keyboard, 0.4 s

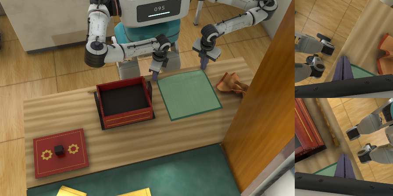R 43 1213 919, -10 99 3, 32 0 95, 1. L 295 1213 993, 6 99 8, 78 0 -62, 1. Base. Camera 1227, 0 84 55, 100 -1 0

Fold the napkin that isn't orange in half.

R> d1 r48 s8 q7 j1 x1 L> a3 r49 s10 e8 l1 x1
